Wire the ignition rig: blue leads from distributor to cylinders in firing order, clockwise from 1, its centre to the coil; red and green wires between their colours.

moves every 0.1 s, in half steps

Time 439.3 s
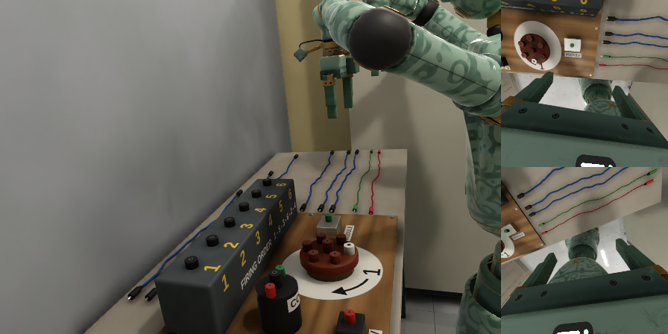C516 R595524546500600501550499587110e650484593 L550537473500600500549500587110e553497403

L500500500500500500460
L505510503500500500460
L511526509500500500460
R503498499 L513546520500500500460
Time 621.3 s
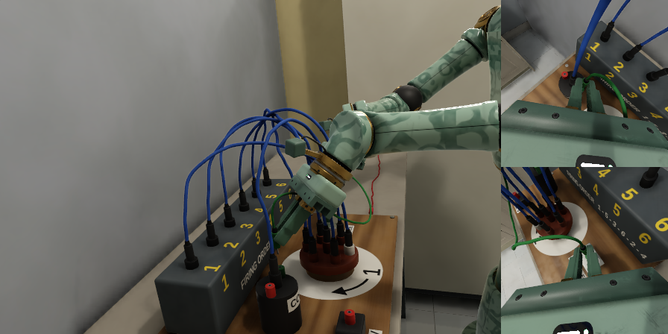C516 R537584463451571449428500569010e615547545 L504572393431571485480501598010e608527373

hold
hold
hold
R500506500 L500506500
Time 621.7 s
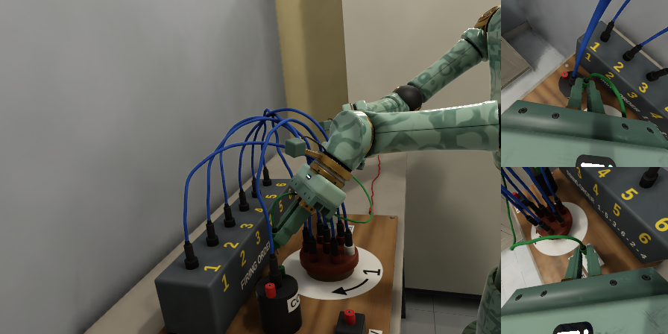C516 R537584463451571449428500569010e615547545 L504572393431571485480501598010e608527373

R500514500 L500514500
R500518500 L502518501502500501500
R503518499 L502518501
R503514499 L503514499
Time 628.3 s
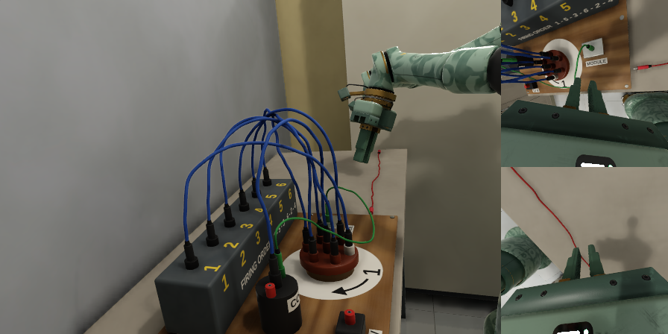C516 R584585555482598499426487566015e656534594 L556564460463591483565539565015e607516403

hold
hold
hold
R507500512504498498512 L501510510495504497512
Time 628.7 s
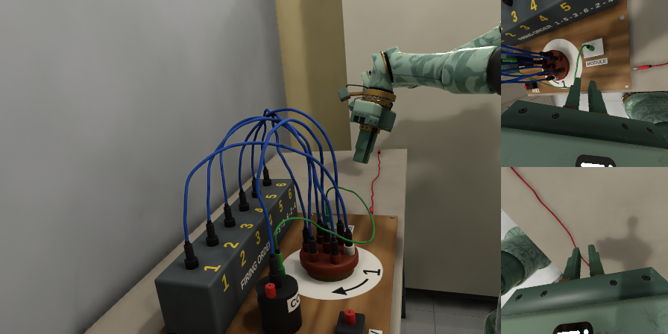C516 R584585555482598499426488566015e656534594 L556564460463591483565539565015e607516403

R513504525509496494500 L499522521490510493500
R519506541512496489500 L498534532485514490500
R524506551515494488500 L498540539482518488500
R527508558519492486500 L501546543480520487500
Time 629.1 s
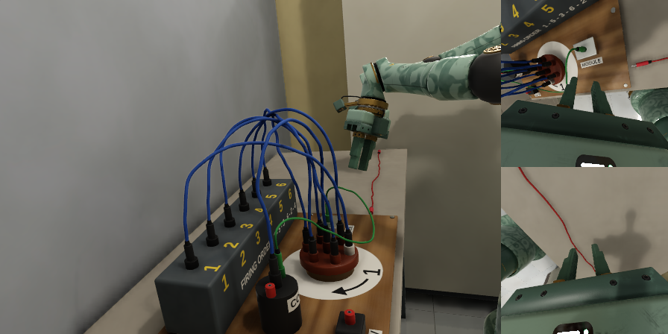C516 R587586561488599505423487563027e657532597 L556570465467592478572540556027e603519413

R529510562520492484500 L501548546476522485500
R530510564521492482500 L503548547476524485500
R530512564521492482500 L507544545476524485500
R529510562521490482500 L510540544476524485500
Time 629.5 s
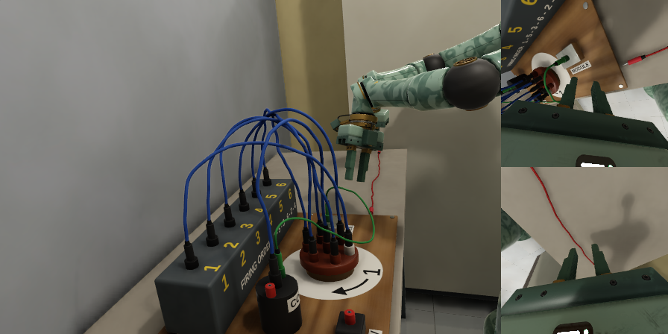C516 R594589577500598522417488555027e659531599 L556582476474590465586538533027e601524430

R530510560523490484500 L511538543478524483500
R530512560523492484500 L514536540478524483500
R529514559520492484500 L517532540476524485500
R529514559520492484500 L518530538476524485500
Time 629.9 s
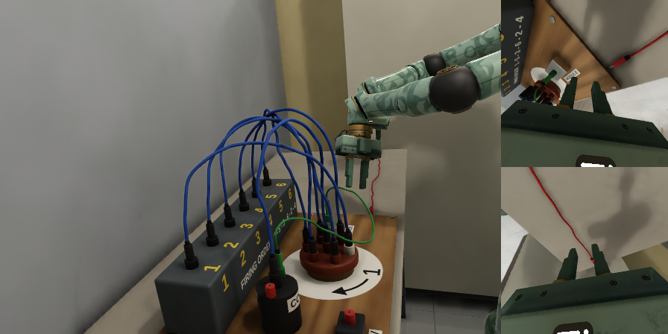C516 R599591589509593536413490548027e660530601 L558589484478587455594531513027e602528448

R530514557523492484500 L522528536475522484500
R528514556523492484500 L525524535476522485500
R528514556521492482500 L528520535476524485500
R526516555520492484500 L530518531476524485500
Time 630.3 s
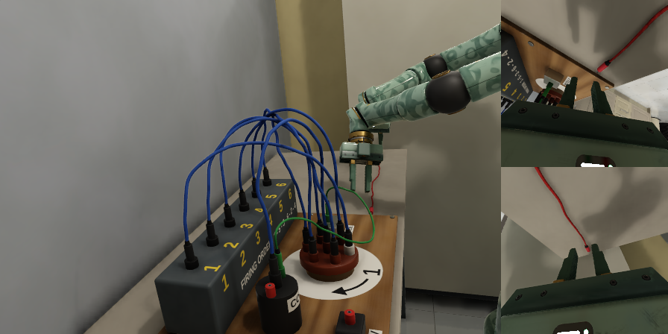C516 R605595602517584551409494541027e662532602 L563595492480580443598519492027e608532465

R526516552520492487500 L533514531479522484500
R524514544518492488500 L531510525480520487500
R519512536515494488500 L529506518483516489500
R514508526510496492500 L520502513490510493500
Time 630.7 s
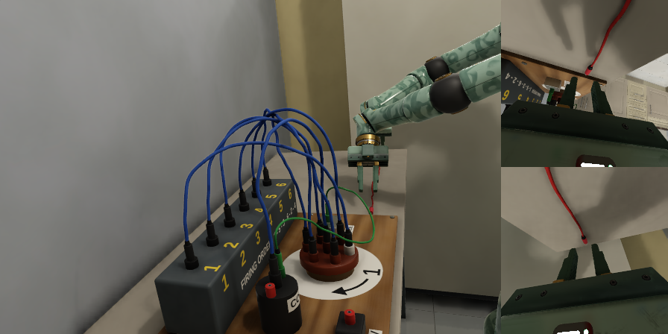C516 R611599614523573564406499534027e663534603 L570598499479572433596503473027e616535476

R509506515505498496500 L513502509495506497500
R505502508503498499500 L508500503497504498500
hold
hold
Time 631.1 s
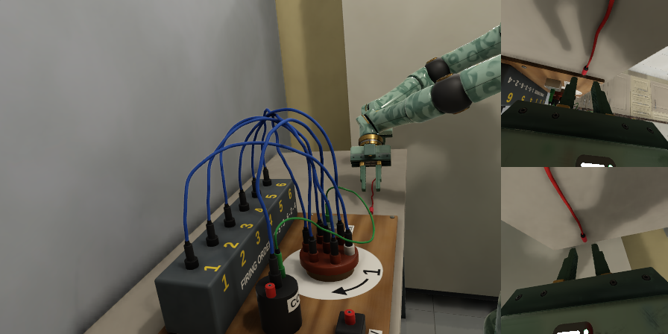C516 R612599616523571567405500533027e664535603 L572599500478570432595500470027e617535478

hold
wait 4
R506506513500500500496 L497506486500500500496
R513514528 L492514471
R515522536500502500500 L489524462
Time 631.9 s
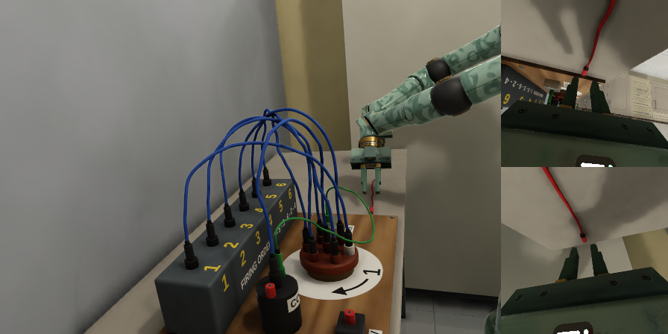C516 R613601619523571567405500533023e666535604 L571600497478570432595500470023e616536475

R514530538 L487530461
R512532529 L491532470
R508530517 L496532483500502500500
R505524508500500500500 L499524494
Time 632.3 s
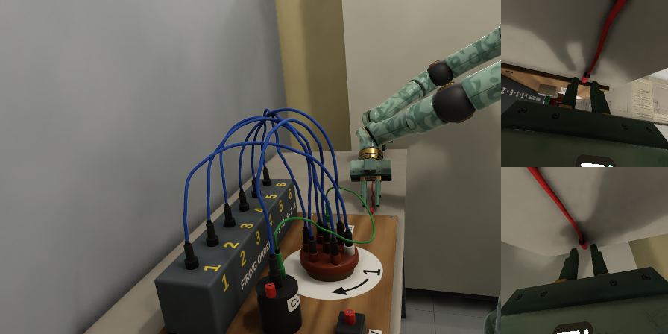C516 R615607625524571566406500534023e667538604 L569607491478570432595500470023e615540471

R502516501 L499516497
R501508498 L501508498
hold
hold
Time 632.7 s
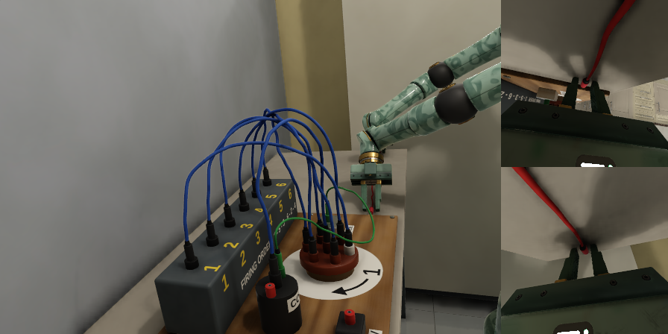C516 R616610626524571567406500534023e667539603 L569609490478570432595500469023e617540472

R501502498500500500477 L502502501500500500477
hold
hold
R500500500 L500500500
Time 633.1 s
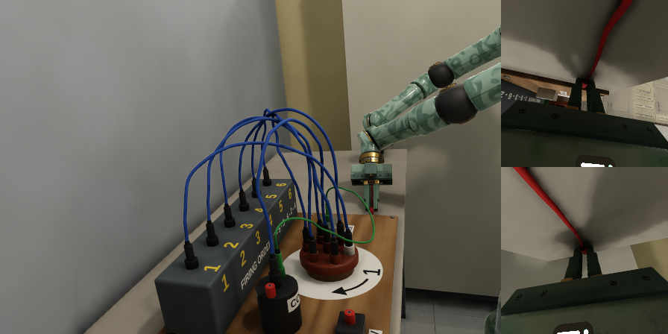C516 R616610626524570567406500534010e667539603 L569609490478570432595500469010e617540473

R498490499 L499490502
R497478493 L500478504503500499500
R492462478492502505500 L502464508509500497500
R486452462486504510500 L503454509516500494500
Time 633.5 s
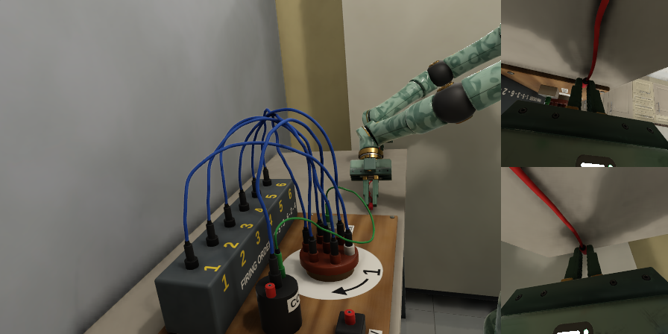C516 R615606623523573565406500534010e668537605 L569605492478572434595500469010e613539469

R475450439481508514500 L502450508523500491500
R467452419476510515500 L500452507526500489500
R463454407475508517500 L500452504528500490500
R463456402475508517500 L501454503528500490500
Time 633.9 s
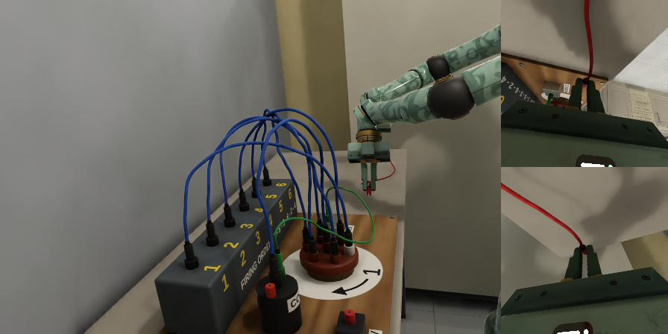C516 R608595607517585551408495540010e666532606 L569595493483585450595500468010e606533456

R464458401476508515500 L503458502526502489500
R465460399477508516500 L503460499526502489500
R466462397477506516500 L502460497525500490500
R469464397479506515500 L504460498525500490500
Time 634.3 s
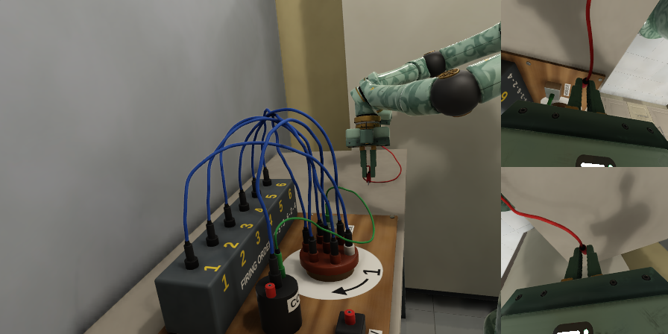C516 R600586585508594534412491546010e660528602 L570586493489594468594499467010e602529444

R472464396479508515500 L507462497524502489500
R472464396477508516500 L506464494524502489500
R473466394476506515500 L507464493525500490500
R476466394477506514500 L510464492525500490500
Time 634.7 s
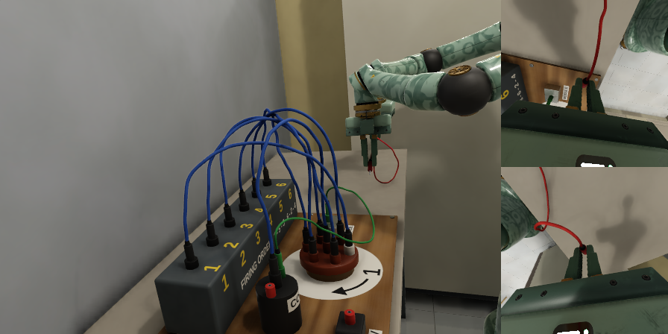C516 R595580565500598520415489552010e654526596 L571579493496599484594499466010e601527434

R478466393477506516500 L514464490524502489500
R478466393477506516500 L514466490524502489500
R481468393477508516500 L515466488525502490500
R484468392477508516500 L516466486525500490500
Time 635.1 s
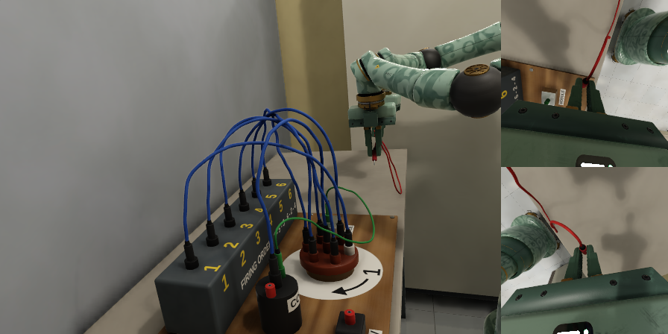C516 R590571538488599501420489559010e649525588 L574570490504600506593499464010e603527423

R488470390477506516500 L519466486525500490500
R491470389477506516500 L521466485525502490500
R494470391477508516500e486516455 L523466484525502490500
R497470394476508515500 L525468480526502489500
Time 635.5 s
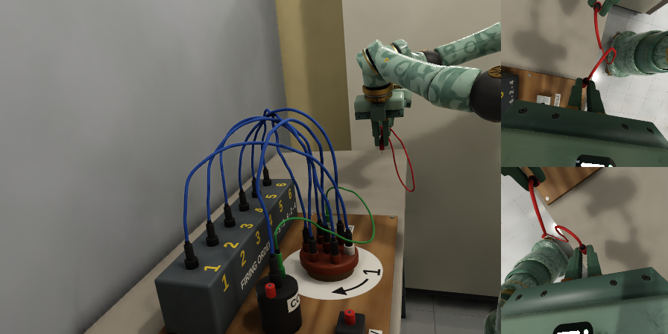C516 R588566516477597488424490564010e645526579 L577563488510597523593499463010e606527412

R499474402477506516500 L524472482524502489500
R502480416481504514500 L523476484520500491500
R502484437486504510500 L519480489516500494500
R502488456490502508500 L513486491510502495500
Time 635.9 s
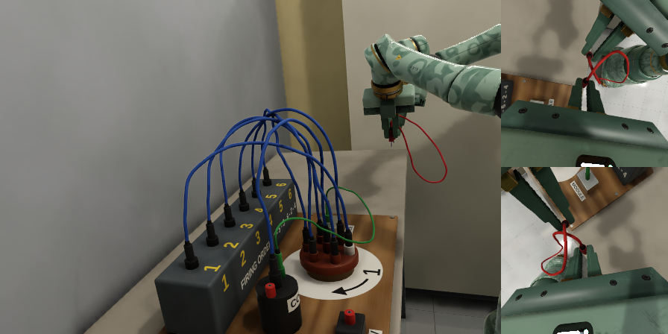C516 R588560495466590474428493569010e643529570 L583557484517590540593499462010e610528403

R502494478 L508494495505500496500
R500498496497500501500
hold
R502500501
